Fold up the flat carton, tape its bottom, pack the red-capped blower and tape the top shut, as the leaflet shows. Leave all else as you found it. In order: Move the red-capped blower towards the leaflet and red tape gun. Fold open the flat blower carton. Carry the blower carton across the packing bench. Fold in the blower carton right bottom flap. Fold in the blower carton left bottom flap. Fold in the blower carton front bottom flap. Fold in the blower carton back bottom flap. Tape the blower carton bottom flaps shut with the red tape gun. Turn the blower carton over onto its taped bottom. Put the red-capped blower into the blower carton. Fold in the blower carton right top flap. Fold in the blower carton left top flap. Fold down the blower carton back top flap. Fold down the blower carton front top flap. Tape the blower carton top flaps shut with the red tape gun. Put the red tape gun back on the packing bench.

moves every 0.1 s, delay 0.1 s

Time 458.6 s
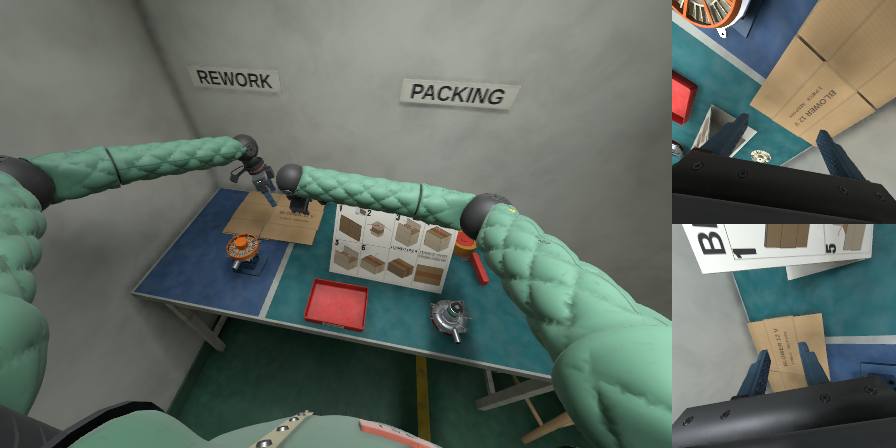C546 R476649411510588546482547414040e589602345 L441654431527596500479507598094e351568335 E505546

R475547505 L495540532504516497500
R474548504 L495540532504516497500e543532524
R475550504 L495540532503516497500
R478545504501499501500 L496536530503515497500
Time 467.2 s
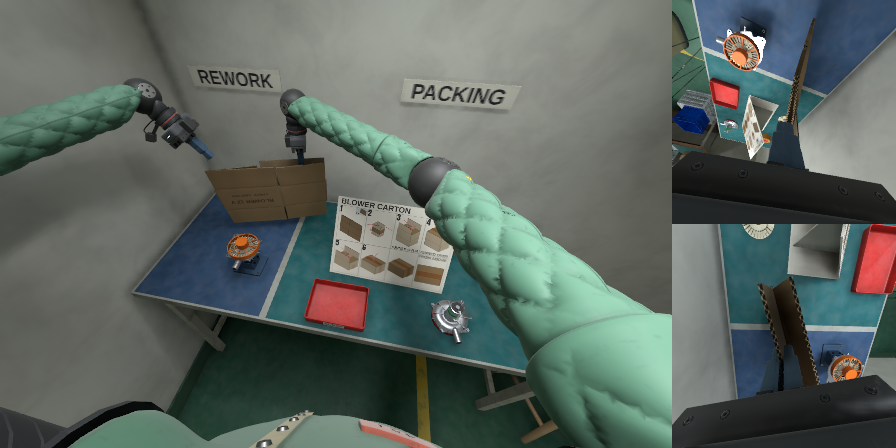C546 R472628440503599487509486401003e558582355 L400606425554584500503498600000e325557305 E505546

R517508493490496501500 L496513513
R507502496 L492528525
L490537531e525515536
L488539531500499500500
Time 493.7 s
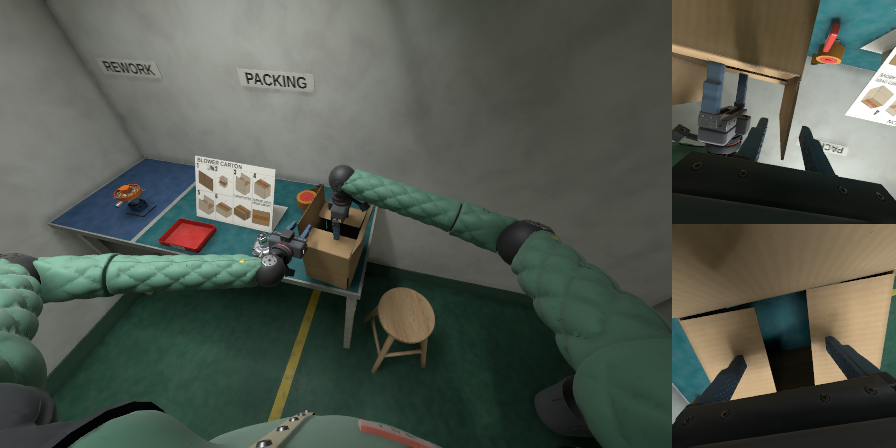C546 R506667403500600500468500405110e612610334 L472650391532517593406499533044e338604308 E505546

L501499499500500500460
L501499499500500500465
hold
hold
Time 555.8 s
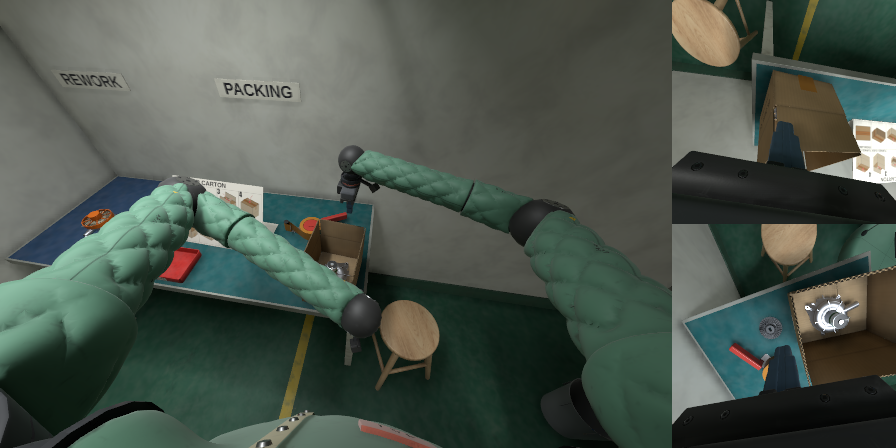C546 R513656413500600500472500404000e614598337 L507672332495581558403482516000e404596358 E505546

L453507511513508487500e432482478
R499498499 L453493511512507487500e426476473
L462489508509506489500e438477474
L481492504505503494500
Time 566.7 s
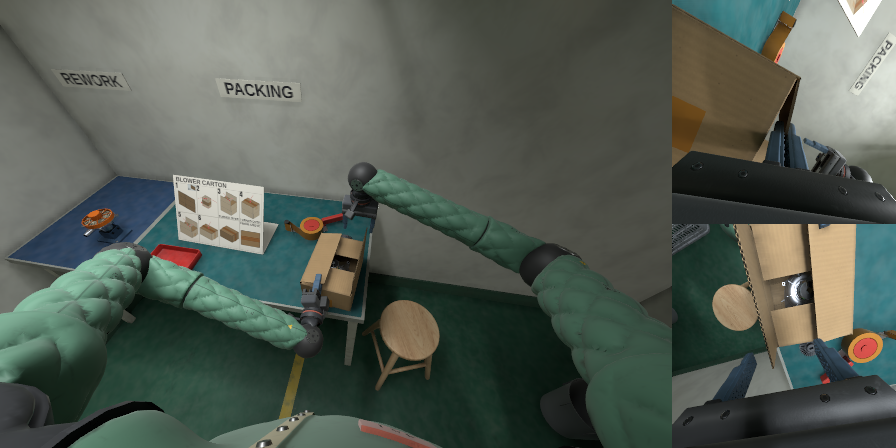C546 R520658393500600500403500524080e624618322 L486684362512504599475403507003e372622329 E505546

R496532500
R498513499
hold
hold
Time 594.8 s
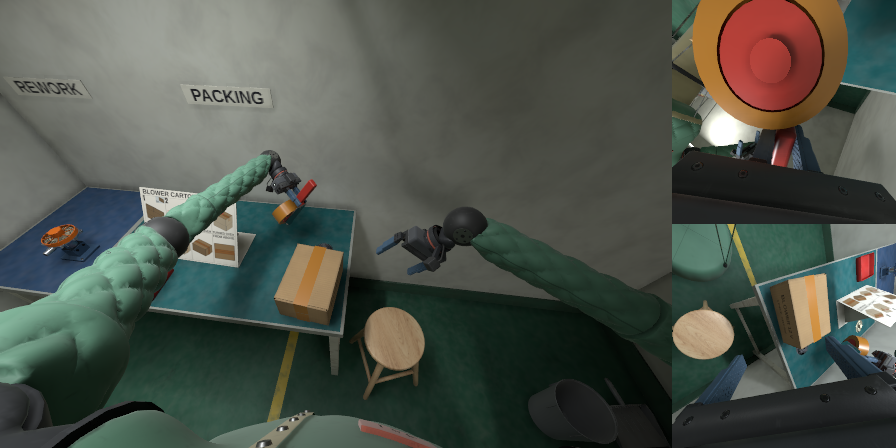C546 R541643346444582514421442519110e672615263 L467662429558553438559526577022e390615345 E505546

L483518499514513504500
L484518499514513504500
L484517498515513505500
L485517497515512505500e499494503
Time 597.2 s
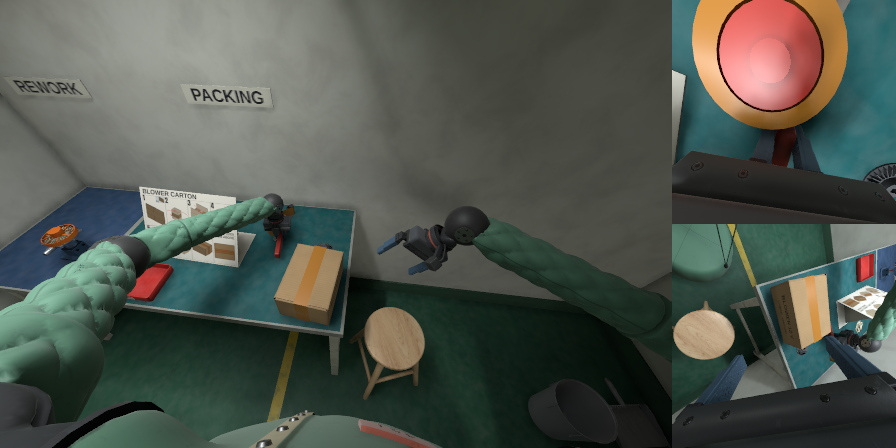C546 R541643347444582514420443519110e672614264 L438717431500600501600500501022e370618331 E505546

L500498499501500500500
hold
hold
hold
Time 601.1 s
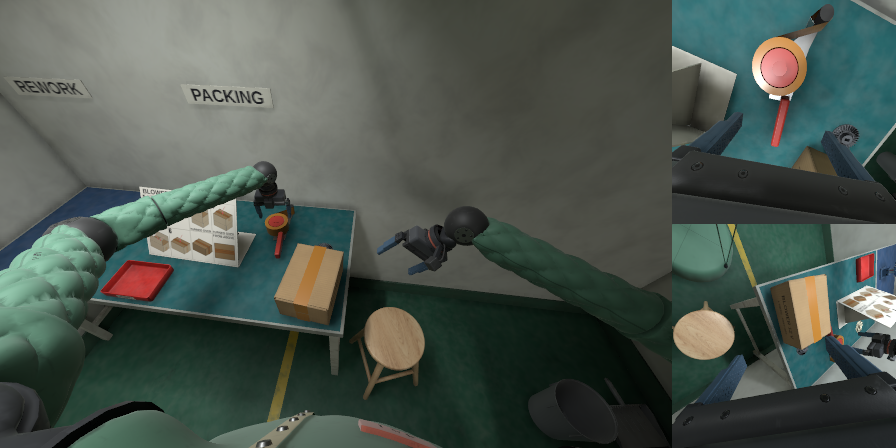C546 R541643347444582514420443519110e672614264 L437680432500600503600500501109e359603332 E505546

hold
hold
hold
hold
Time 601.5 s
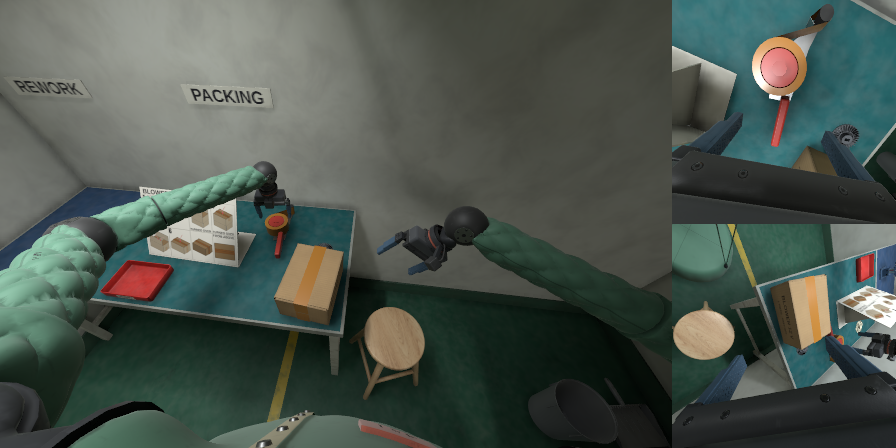C546 R541643347444582514420443519110e672614264 L437680432500600503600500501109e359603332 E505546

hold
hold
hold
hold
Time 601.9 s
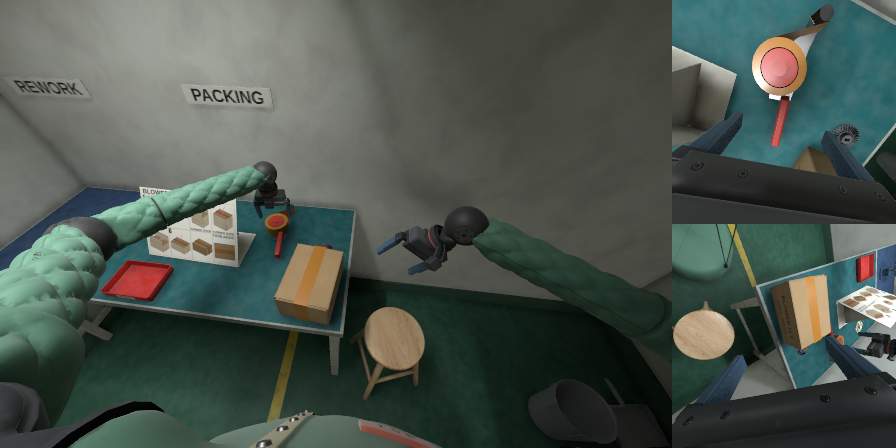C546 R541643347444582514420443519110e672614264 L437680432500600503600500501109e359603332 E505546

done
